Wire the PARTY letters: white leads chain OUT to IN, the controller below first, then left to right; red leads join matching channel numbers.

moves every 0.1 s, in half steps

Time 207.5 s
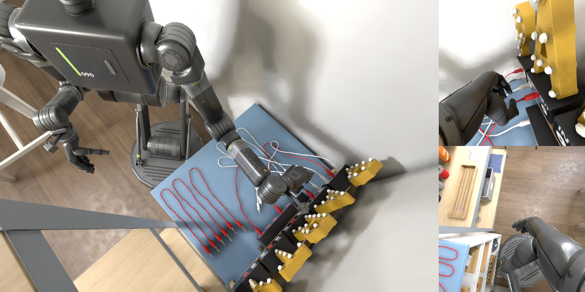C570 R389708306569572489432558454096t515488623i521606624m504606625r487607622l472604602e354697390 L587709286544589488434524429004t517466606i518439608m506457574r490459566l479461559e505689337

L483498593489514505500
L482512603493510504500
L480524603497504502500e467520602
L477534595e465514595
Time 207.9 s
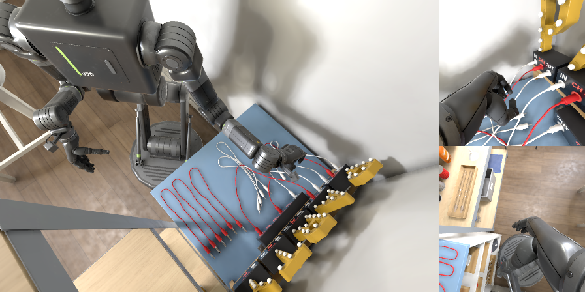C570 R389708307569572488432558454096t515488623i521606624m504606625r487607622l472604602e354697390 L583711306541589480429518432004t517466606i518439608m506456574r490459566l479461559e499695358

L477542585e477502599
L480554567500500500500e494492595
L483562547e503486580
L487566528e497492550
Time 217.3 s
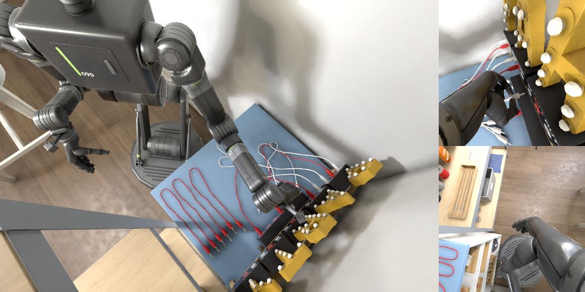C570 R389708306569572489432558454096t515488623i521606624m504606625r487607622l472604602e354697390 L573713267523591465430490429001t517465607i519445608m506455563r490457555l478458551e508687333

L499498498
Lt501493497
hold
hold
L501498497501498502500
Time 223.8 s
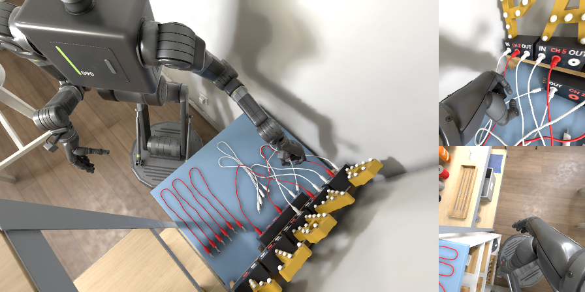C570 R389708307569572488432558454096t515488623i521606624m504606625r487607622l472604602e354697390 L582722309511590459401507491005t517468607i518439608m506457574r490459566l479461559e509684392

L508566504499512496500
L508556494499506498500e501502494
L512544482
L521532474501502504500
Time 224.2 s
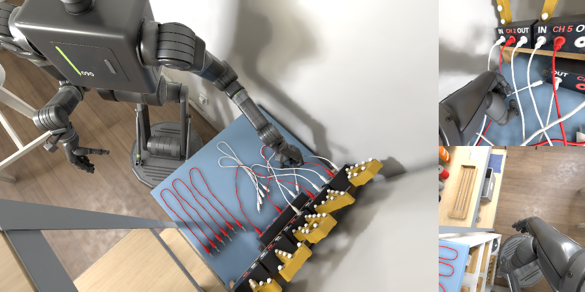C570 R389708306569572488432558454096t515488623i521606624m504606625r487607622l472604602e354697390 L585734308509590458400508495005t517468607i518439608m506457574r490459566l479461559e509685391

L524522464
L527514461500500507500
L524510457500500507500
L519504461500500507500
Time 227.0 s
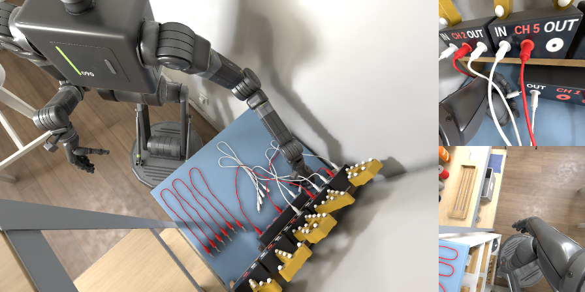C570 R389708307569572488432558454096t515488623i521606624m504606625r487607622l472604602e354697390 L593739288490591459403500524009t517470606i518435608m506457574r490460566l479461559e529676375

hold
hold
Lt500499500i500501500
Lt499495500i500505500
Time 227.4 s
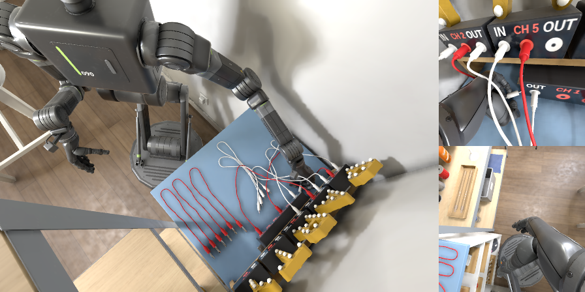C570 R389708306569572488432558454096t515488623i521606624m504606625r487607622l472604602e354697390 L594739288490591459403500525009t518470606i518436608m506457574r490459566l479461559e529675375

hold
Li500499500
Li500498500
Lt500499500
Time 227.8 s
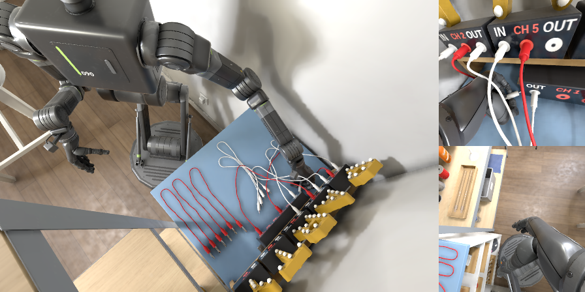C570 R389708306569572488432558454096t515488623i521606624m504606625r487607622l472604602e354697390 L593739288490591459403500525004t517465606i518437608m506457574r490459566l479461559e529675375

Lt500499500
Lt500498500
Lt500497500
Lt500498500
hold
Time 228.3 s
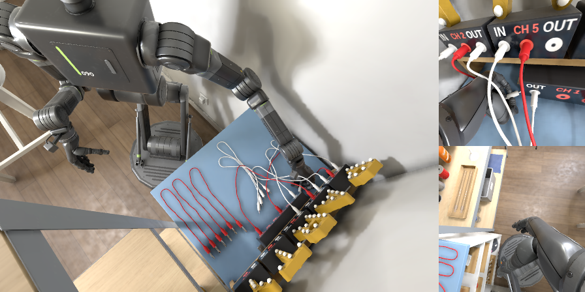C570 R389708307569572488432558454096t515488623i521606624m504606625r487607622l472604602e354697390 L594739288490591459403500524001t518463606i518437608m506457574r490459566l479461559e529675375

hold
hold
Lt500501500
Lt500500499i500504499m500500499r500500499
Lt500495496i501508496m500500497r500500497l500500498
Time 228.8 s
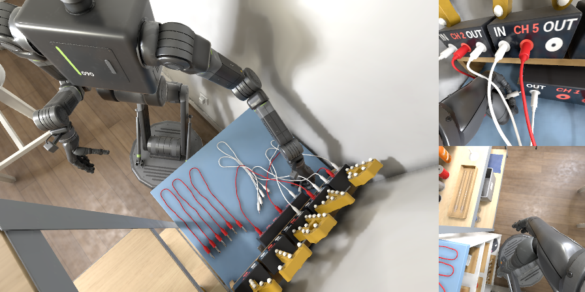C570 R389708306569572488432558454096t515488623i521606624m504606625r487607622l472604602e354697390 L594739288490591459403500524001t518463606i518437608m506457574r490459566l479461559e529675375

Lt501490494i502512494
Lt501492496i502508496m500500497r500500497l501500497
Lt501495498i501506498m500500497r500500497
Lt501494498m500500497r500500497l501499497
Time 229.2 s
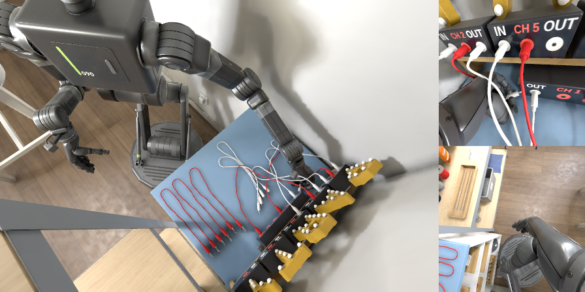C570 R389708307569572488432558454096t515488623i521606624m504606625r487607622l472604602e354697390 L594739288490591459403500524000t518462605i519440607m506457569r490459562l479461556e529675375

Lt501494497i501507497m500500497r500500497
Lt501493496m500500497r500500497l500500498
L499496498i501508496m500500497l500500498
L499494506500498500500t501492496m500500497r500499497l500500498
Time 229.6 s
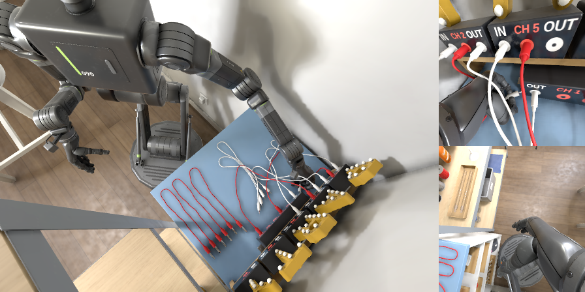C570 R389708306569572489432558454096t515488623i521606624m504606625r487607622l472604602e354697390 L594739288490591459403500524000t518462605i518440607m507457566r490460559l479460553e529675375

L498490516500494500500l500499498
L497486528500490500500i502509496m500499498
L494482538500484500500t501491496r499499499l500499499
L485480546500478500500t501491495m500499499l500499499e468516538
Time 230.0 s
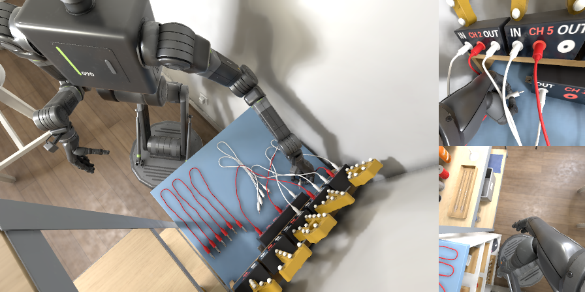C570 R389708306569572488432558454096t515488623i521606624m504606625r487607622l472604602e354697390 L593737293493591459402500518000t518462605i519441607m507456563r490458557l479460552e526677379

L477480549500470500500t501490495i501510495m500499499e457524536
L474478551500466500500t501489494i501511494r500499499
L472480548500464500500l500499500
L472478541500464500500t502489494
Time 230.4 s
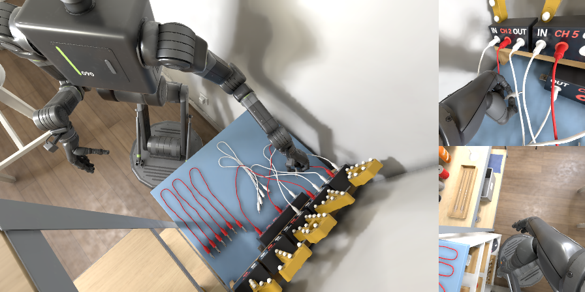C570 R389708307569572488432558454096t515488623i521606624m504606625r487607622l472604602e354697390 L589733305503591458400500492000t517461605i518441607m506455563r490457556l478458551e516682386

L471478536500462500500i502511495
L472478531500462500500
L473478528502462499500
L473476525502462499500
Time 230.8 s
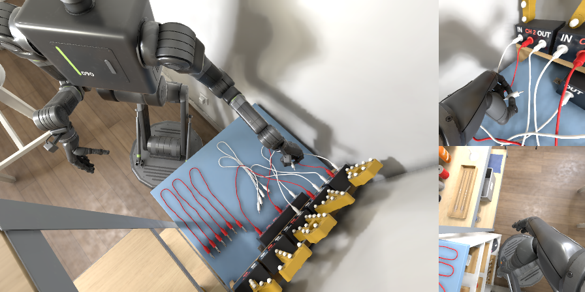C570 R389708306569572489432558454096t515488623i521606624m504606625r487607622l472604602e354697390 L584728312515591460406500465000t517462605i518441607m506455563r490457556l478458551e505689385

L474472522502462499500e469518482
L477462516502464499500
L481446501502466496500
L486432476506470494500
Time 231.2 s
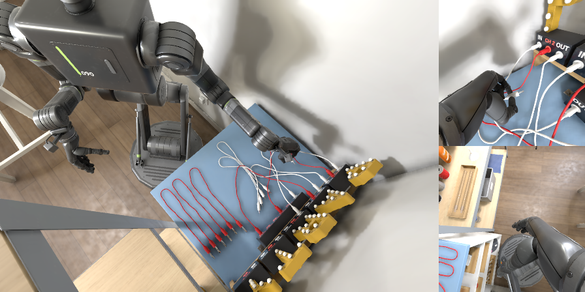C570 R389708307569572488432557454096t515488623i521606624m504606625r487607622l472604602e354697390 L580720314526590466418502443000t517462605i518441607m506455563r490457556l478458551e500692380

L490428449508474490500
L495442421511480488500e536500406
L499462405512486489500e537494401
L498476400511492491500e530488401
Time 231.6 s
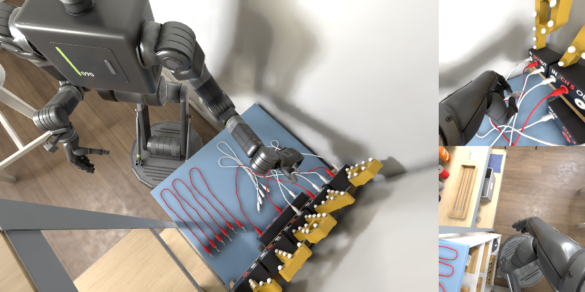C570 R389708306569572489432558454096t515488623i521606624m504606625r487607622l472604602e354697390 L580709299537590477427513433000t517462605i518441607m506455563r490457556l478458551e506693361

L496488404509496492500e518486411
L493502411509500492500e511486423
L494510420507502496500
L503516436505502497500
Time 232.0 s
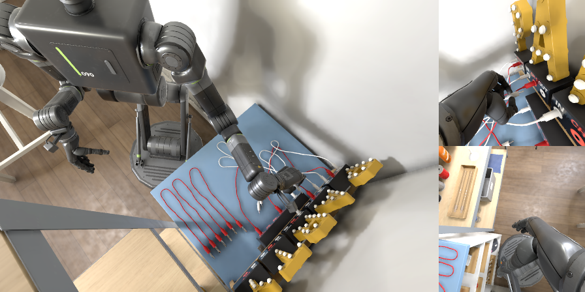C570 R389708306569572489432558454096t515488623i521606624m504606625r487607622l472604602e354697390 L579710283541590482428519433000t517462605i518441607m506455563r490457556l478458551e509690345

L510516454
L513516472
L509510484
L504502492
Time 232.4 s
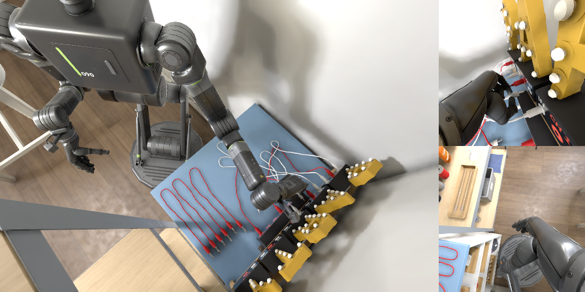C570 R389708306569572489432558454096t515488623i521606624m504606625r487607622l472604602e354697390 L582713277541589483428521434000t517462605i518441607m506455563r490457556l478458551e509688338

hold
hold
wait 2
L500498493501502502500
L502500489
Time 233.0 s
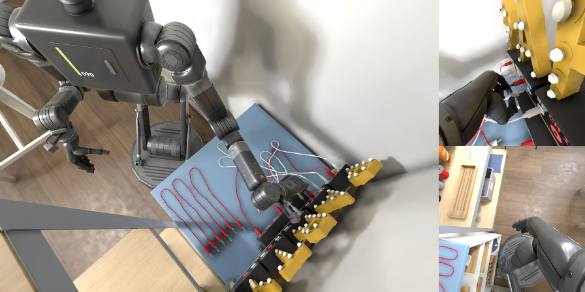C570 R389708306569572489432558454096t515488623i521606624m504606625r487607622l472604602e354697390 L582713276541590482427520434000t517462605i518441607m506455563r490457556l478458551e509688338

L504498485
L504498485501500502500
L504498488
L503498491
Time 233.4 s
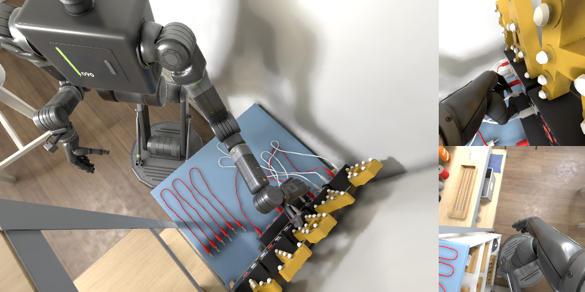C570 R389708306569572489432558454096t515488623i521606624m504606625r487607622l472604602e354697390 L584713273540590483427520435000t517462605i518441607m506455563r490457556l478458551e510686335

hold
L501496494
hold
hold
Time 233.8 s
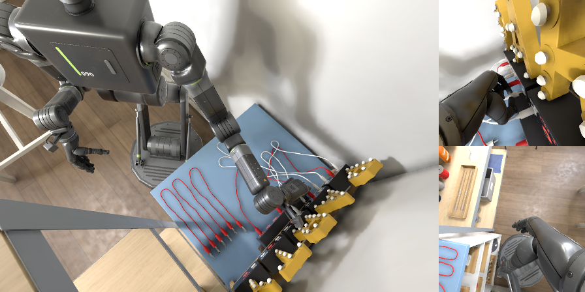C570 R389708307569572488432558454096t515488623i521606624m504606625r487607622l472604602e354697390 L584713273540590483427520435000t517461605i518441607m506455563r490457556l478458551e510686335

L494498502
L490498507
L490498507
hold
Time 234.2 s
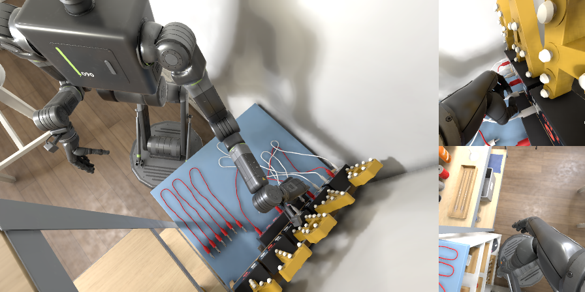C570 R389708306569572489432558454096t515488623i521606624m504606625r487607622l472604602e354697390 L583713274540590483427520435000t517462605i518441607m506455563r490457556l478458551e510687336

hold
hold
L501502497503492501500
L504504495503486501500
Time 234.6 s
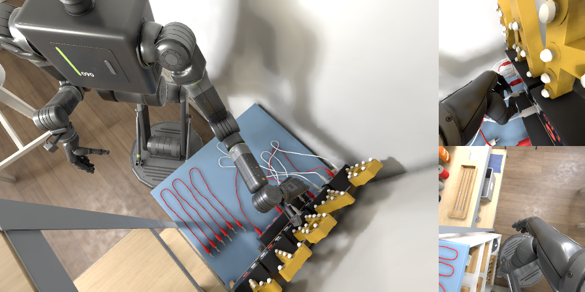C570 R389708307569572488432558454096t515488623i521606624m504606625r487607622l472604602e354697390 L583714275540590484428520434000t517462605i518441607m506455563r490457556l478458551e510687335

L506500491501488502500
L506498491
L503498493
hold
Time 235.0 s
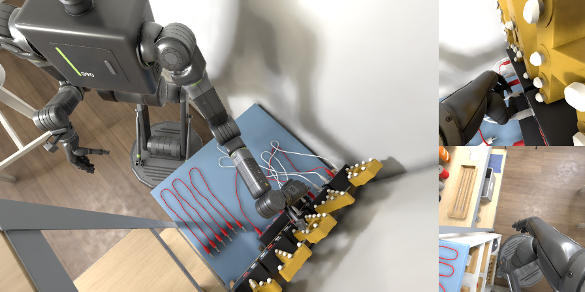C570 R389708306569572489432558454096t515488623i521606624m504606625r487607622l472604602e354697390 L584714273540591487432520430000t517462605i518441607m506455563r490457556l478458551e510685331

hold
hold
hold
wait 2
L499496496
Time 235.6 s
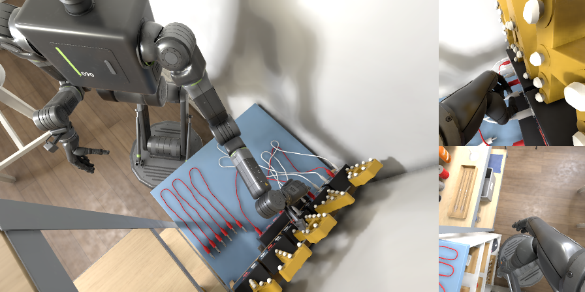C570 R389708306569572489432558454096t515488623i521606624m504606625r487607622l472604602e354697390 L584714273540591486431520430000t517462605i518441607m506455563r490457556l478458551e510685331

hold
hold
hold
L498494497t503482488i504517489m500500501r500500501
L499492496t505473479i506525480
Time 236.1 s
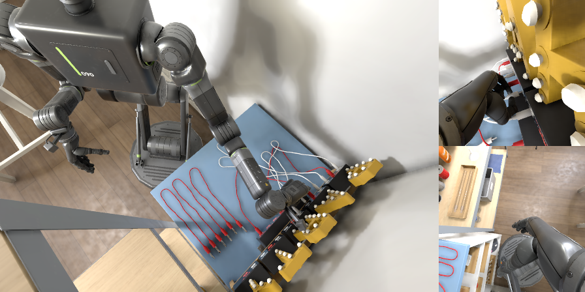C570 R389708306569572489432558454096t515488623i521606624m504606625r487607622l472604602e354697390 L584714273540591486431520430000t517461605i518441607m506455563r490457556l478458551e510685331

L501492494t505473478
L504496492t506472478i507526480r500500499
L508494487m500500499
L511492483
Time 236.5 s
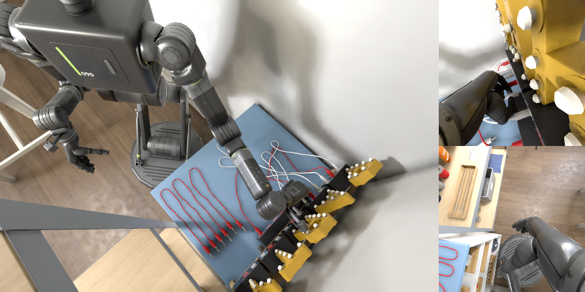C570 R389708307569572488432558454096t515488623i521606624m504606625r487607622l472604602e354697390 L585713272540591487431520430000t517460606i518441607m506455563r490457556l478458551e511684330

L508496483
L507498481
L508500483i507527479
L511500483
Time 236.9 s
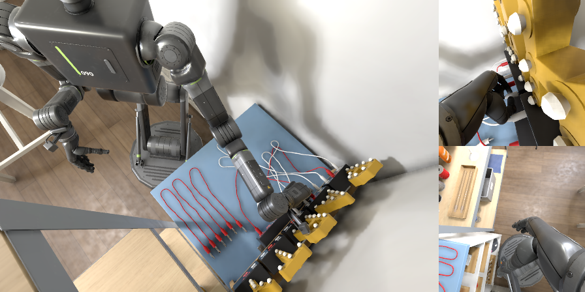C570 R389708307569572488432558454096t515488623i521606624m504606625r487607622l472604602e354697390 L586713271540591487432520430000t515459605i518440608m507455562r490457556l478458551e511682328

L510500486
L510498486
L510498486
hold
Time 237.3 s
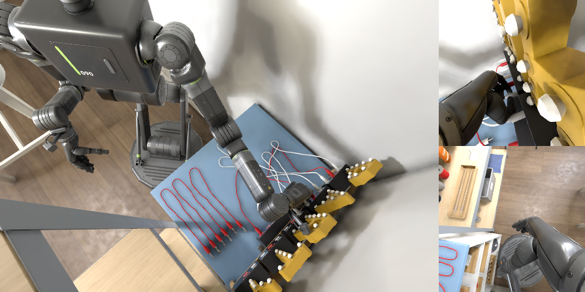C570 R389708307569572488432558454096t515488623i521606624m504606625r487607622l472604602e354697390 L586713271540591487432519430000t514459605i518440608m507455562r490457556l478458551e511682327

hold
L499498496
L493498504
L492498506
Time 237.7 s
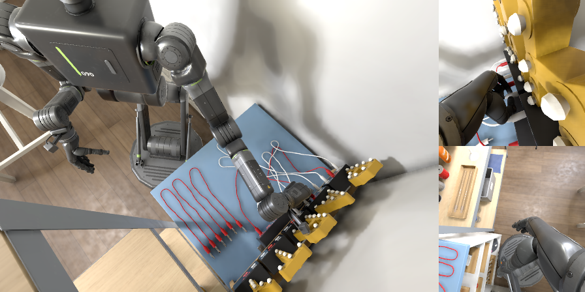C570 R389708306569572489432558454096t515488623i521606624m504606625r487607622l472604602e355697390 L586713271540591486431519430000t516460606i518440608m507455562r490457556l478458551e511683328

L492498503502500499500
hold
hold
hold
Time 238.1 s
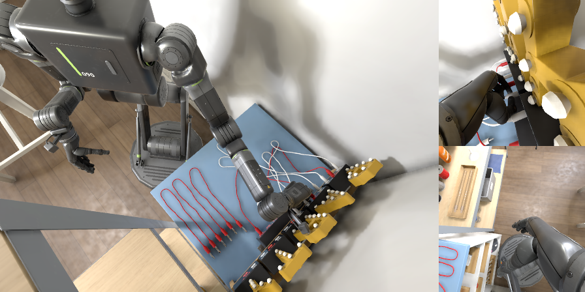C570 R389708306569572488432558454096t515488623i521606624m504606625r487607622l472604602e354697390 L586713271540591486431520430000t516460606i518440608m507455562r490457556l478458551e511683329

L497496499500500500500
hold
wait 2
Lt503482488i504519489
Lt501497498i501504498
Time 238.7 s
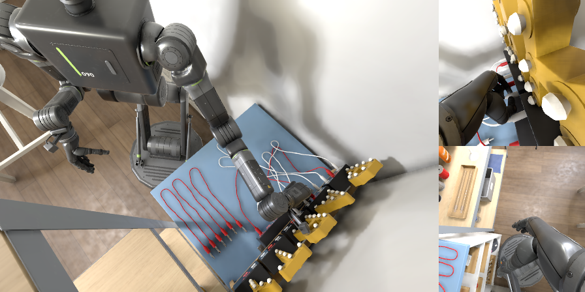C570 R389708306569572489432558454096t515488623i521606624m504606625r487607622l472604602e354697390 L586713271539591486431519430000t516460606i518440608m507455562r490457556l478458551e511683329

Lt500501500i500499500
Lt500501500i500499500
Lt500502499i500498499
Lt500502499i500498499
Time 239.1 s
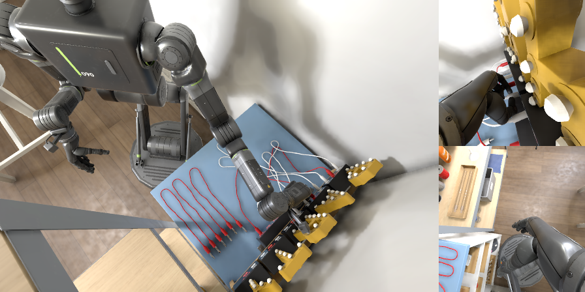C570 R389708306569572489432558454096t515488623i521606624m504606625r487607622l472604602e354697390 L586713271540591486431519430000t516462606i518438608m507455562r490457556l478458551e511683329

Lt500508500i499496500m500501503r500501502l500501502
Lt500509500m500502507r500501504l500501503
Lt501510501i499496501m500502508r500503505l501502505
Lt501510501m500501507r500501506l500501503
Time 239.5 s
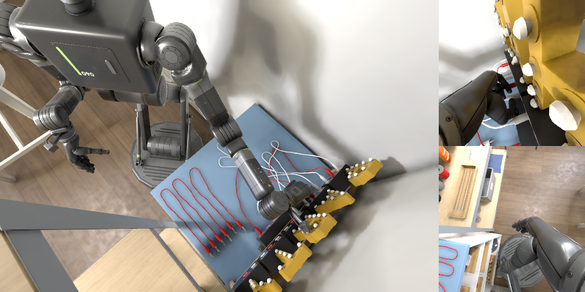C570 R389708307569572488432557454096t515488623i521606624m504606625r487607622l472604602e354697390 L586712272540591486431519430004t517466605i518436607m507457570r490460561l478460555e511683329

Lt501509502m500500505l501502503
Lt501509501m500499503r500499503l501501503
L491502494t501509502r500500502l501501503
L487498494t501509502r500500502
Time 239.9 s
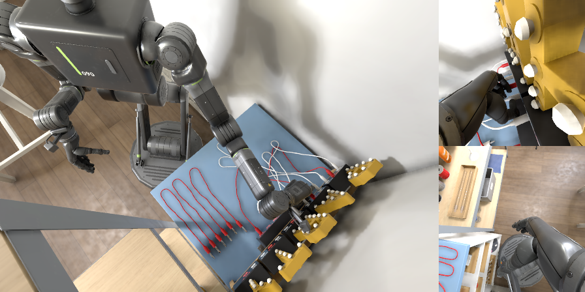C570 R389708307569572489432557454096t515488623i521606624m504606625r487607622l472604602e354697390 L586712272540591486431519430007t518468605i517434608m507456574r490459565l479461558e511683329

L480490499502500499500t501509502
L470476506l500500501
L457466519t499510502i500502500
L444464535i501503500
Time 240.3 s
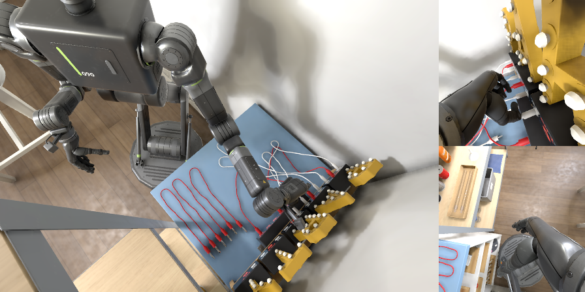C570 R389708306569572488432558454096t515488623i521606624m504606625r487607622l472604602e354697390 L580708275540591486431520430015t518476607i517434608m507456574r490459566l479461559e509685332

L439466546500502500500t499498500
L432474536498508501500t499494499e464530543
L424482512498516504500t500493499e448530530
L417492481494526506500i500501500
